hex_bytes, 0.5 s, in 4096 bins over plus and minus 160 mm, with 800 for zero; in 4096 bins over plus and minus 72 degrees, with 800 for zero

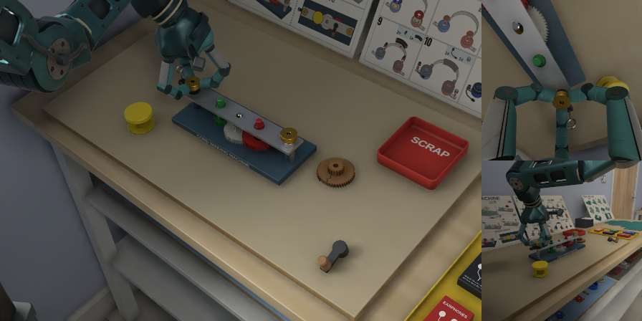R -161 823 962, 1 100 0, -98 1 18, 21, tips 0 -19 135, 17 10 135, -16 9 134. Base. Camera 894, -7 72 69, 100 9 0

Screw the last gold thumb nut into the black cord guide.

8017FB8067FF805B65F2980079484288584886077D84C865800800800
